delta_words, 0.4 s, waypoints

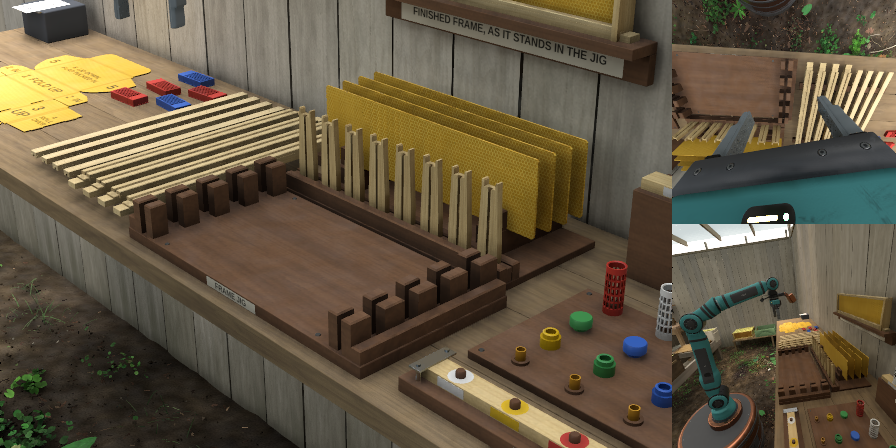R -261 388 1494, 0 100 0, -84 0 55, 89. Base. Camera 1550, -1 43 90, 100 2 0

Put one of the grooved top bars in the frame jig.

R right 55 down 117 away 115 cw 8 close 51 B500500500
